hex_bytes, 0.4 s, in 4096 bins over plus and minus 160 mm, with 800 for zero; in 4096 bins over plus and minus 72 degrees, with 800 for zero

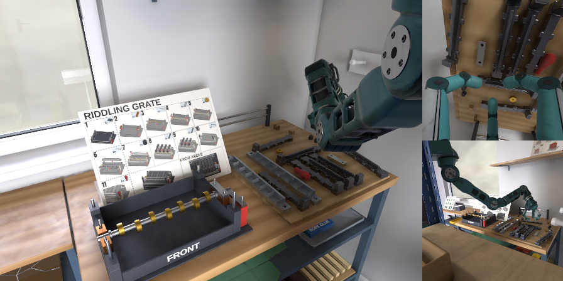R 390 450 883, 2 99 10, -99 3 -16, 41, tips 0 -29 137, 25 14 136, -25 14 137. Base. Camera 562, -1 46 89, 100 1 0

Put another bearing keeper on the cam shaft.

8B86189AA7B986B647B84800800800800800800800800800800800800
